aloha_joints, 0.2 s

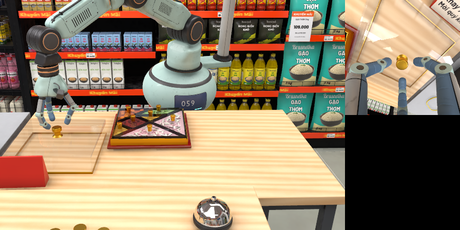R joints 57 52 58 8 66 44, 344 -550 931, 0 0 -100, -24 -97 -1, 51, tips 0 -34 146, 29 17 146, -29 17 146. Torso joints 275. Base. Camera 1453 -523 1414, -87 28 -40, 30 95 0
[0.996, 0.916, 1.012, 0.132, 1.145, 0.766, 0.36, 0.000, -0.034, 0.146, 0.029, 0.017, 0.146, -0.029, 0.017, 0.146, 0.275, 0.000, 0.000, 0.000]

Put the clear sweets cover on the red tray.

[0.996, 0.929, 1.028, 0.134, 1.115, 0.761, 0.31, 0.000, -0.030, 0.146, 0.026, 0.015, 0.146, -0.025, 0.015, 0.146, 0.275, 0.000, 0.000, 0.000]
